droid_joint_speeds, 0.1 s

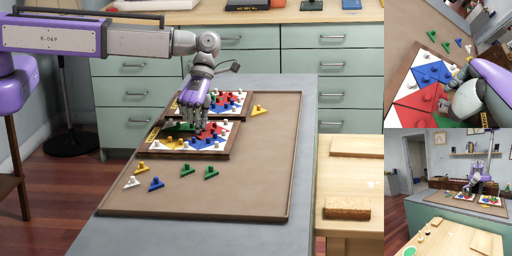R joints 4 83 155 -34 -98 113, 642 -152 46, 0 0 -100, -47 -88 0, 2, tips 16 33 122, 15 66 123, 7 33 74, -8 29 67, -17 31 59. Torso joints 701. Base. Camera 631 -1771 688, -1 93 -37, 100 -2 -6

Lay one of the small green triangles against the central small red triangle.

[0.02, 0.11, -0.014, -0.04, -0.04, -0.16, 0.93, 0.000, 0.000, 0.000, 0.000, 0.000, 0.000, 0.000, -0.010, 0.036, -0.010, 0.000, 0.013, -0.002, 0.009, 0.053, 0.000, 0.000, 0.000, 0.00]
